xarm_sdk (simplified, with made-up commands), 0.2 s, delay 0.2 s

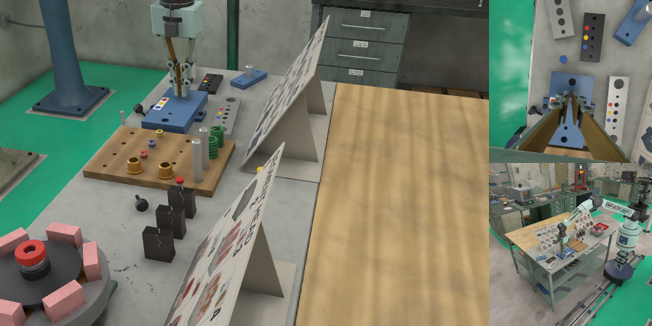R 949 -391 913, 0 0 -100, 1 -100 0, 8. Base. Camera -253 -853 1515, 81 18 -56, 23 -97 2
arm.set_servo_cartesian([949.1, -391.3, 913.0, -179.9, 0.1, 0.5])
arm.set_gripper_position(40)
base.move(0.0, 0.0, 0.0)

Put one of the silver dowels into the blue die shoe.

arm.set_servo_cartesian([949.0, -391.3, 909.6, -179.9, 0.1, 0.5])
arm.set_gripper_position(1)
